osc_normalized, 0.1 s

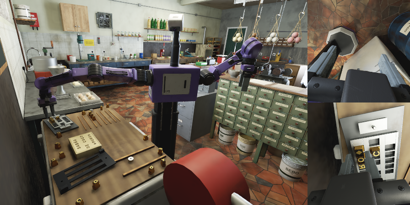R 86 -843 82, 0 0 -100, -58 81 0, 27. L 399 289 338, 1 0 -100, 87 -50 1, 94. Base. Camera 1165 -367 562, -92 19 -36, 19 98 3

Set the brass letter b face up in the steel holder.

[0.148, 0.069, 0.011, -0.001, -0.002, -0.008, 0.42, 0.000, 0.000, 0.000, 0.000, 0.000, 0.000, -1.00, 0.000, 0.000, 0.000]
